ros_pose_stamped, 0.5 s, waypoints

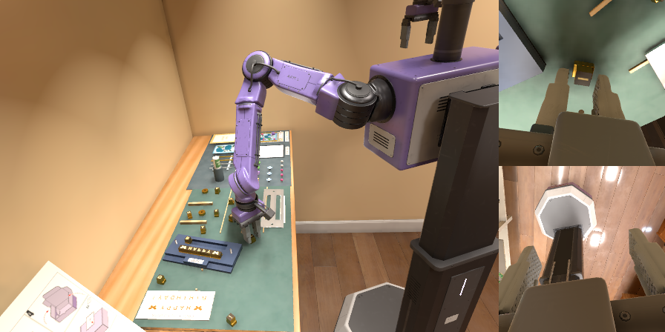R 377 -196 498, 0 0 -100, 0 -100 0, 94. L 131 544 44, 0 -1 -100, 35 -94 1, 28. Base. Camera -594 673 729, 85 -18 -50, -26 -96 -11
right_pose: {position: {x: 0.3766, y: -0.1956, z: 0.4981}, orientation: {x: -1.000, y: 0.000, z: 0.000, w: 0.001}}
right_gripper: {position: 0.0940}
left_pose: {position: {x: 0.1311, y: 0.5439, z: 0.0439}, orientation: {x: 0.984, y: 0.177, z: 0.000, w: 0.004}}
left_gripper: {position: 0.0280}
base: {forward: 0.0000, left: 0.0000, turn_left: 0.000}

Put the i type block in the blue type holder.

right_pose: {position: {x: 0.3761, y: -0.1958, z: 0.4982}, orientation: {x: -1.000, y: 0.000, z: 0.000, w: 0.001}}
left_pose: {position: {x: 0.1306, y: 0.5434, z: 0.0391}, orientation: {x: 0.984, y: 0.177, z: 0.000, w: 0.004}}
left_gripper: {position: 0.0000}
